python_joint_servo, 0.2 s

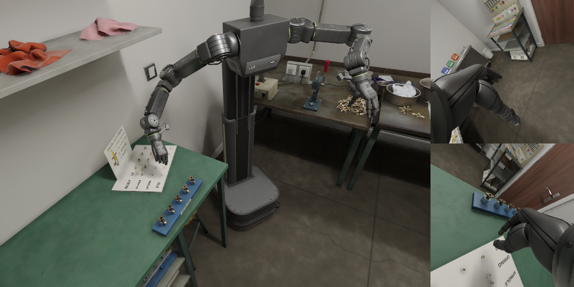R joints -55 34 47 92 90 -44 -60, 181 -580 104, 1 -7 -100, 100 6 1, 5, tips 13 27 104, 13 52 105, 5 37 63, -8 34 56, -18 32 50. L joints 80 60 -87 118 50 -69 64, 523 220 316, 0 0 -100, -100 0 0, 81, tips 13 10 103, 18 -89 104, 3 -90 105, -11 -90 102, -24 -88 86. Torso joints 930. Base. Camera 1047 -675 880, -71 30 -64, 44 90 -6
right.servo_j([-0.964, 0.594, 0.816, 1.608, 1.579, -0.773, -1.048])
right.gripper.move(0.005)
right.move_thumb(0.013, 0.027, 0.104)
right.move_index(0.013, 0.052, 0.105)
right.move_middle(0.005, 0.037, 0.063)
right.move_ring(-0.008, 0.034, 0.056)
right.move_little(-0.018, 0.032, 0.050)
left.servo_j([1.395, 1.055, -1.518, 2.054, 0.874, -1.198, 1.125])
left.gripper.move(0.081)
left.move_thumb(0.013, 0.010, 0.103)
left.move_index(0.018, -0.089, 0.104)
left.move_middle(0.003, -0.090, 0.105)
left.move_ring(-0.011, -0.090, 0.102)
left.move_little(-0.024, -0.088, 0.086)
torso.move(0.930)
base.move(0.000, 0.000, 0.000)

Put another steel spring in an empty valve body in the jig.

right.servo_j([-0.954, 0.353, 0.958, 1.631, 1.476, -0.829, -0.974])
right.gripper.move(0.006)
right.move_thumb(0.013, 0.026, 0.104)
right.move_index(0.013, 0.053, 0.105)
left.servo_j([1.396, 1.054, -1.518, 2.053, 0.876, -1.199, 1.124])
torso.move(0.929)
